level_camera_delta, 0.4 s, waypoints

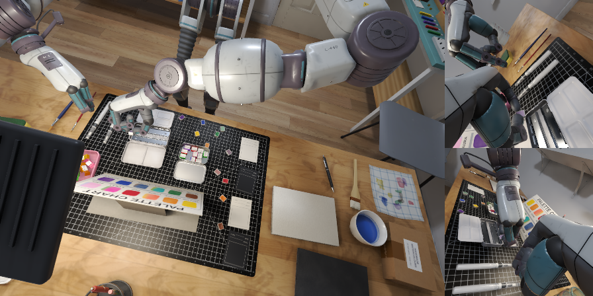R -298 555 396, 16 98 -15, 72 -22 -66, 0, tips 29 55 100, 26 58 153, 8 54 93. L -182 608 351, -9 92 -39, 100 7 -5, 0, tips 25 -43 133, 28 -71 136, 9 -56 78. Base. Camera 654, 15 87 47, 99 -17 0

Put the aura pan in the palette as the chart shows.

R500500500500500500500t500500500i500500500m500500501 L500503500500500500501t501496498i500504498m500500500 B500500500
